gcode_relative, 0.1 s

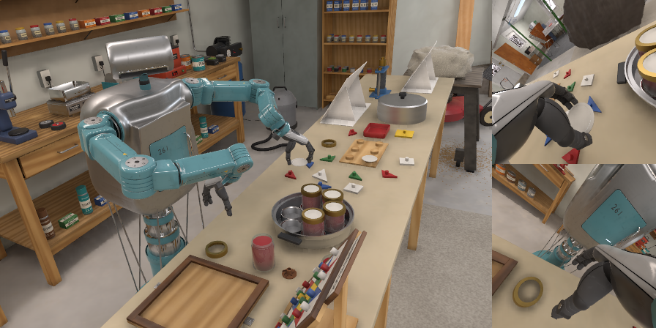R 406 -114 148, 0 0 -100, -97 26 0, 88, tips 15 -5 124, 24 98 125, 6 98 126. L 499 319 132, -1 0 -100, -76 -65 0, 63, tips 15 -8 124, 24 -86 125, 7 -85 125. Base. Camera 1072 -968 818, -48 76 -44, 86 50 -8

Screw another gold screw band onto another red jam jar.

T1 G91 G1 X0.0 Y0.0 Z0.0 A0.0 B0.0 C0.0 S87.8
T2 G91 G1 X0.0 Y0.0 Z0.0 A0.0 B0.0 C0.0 S59.2
M100 (base) 1.4 -11.5 0.6
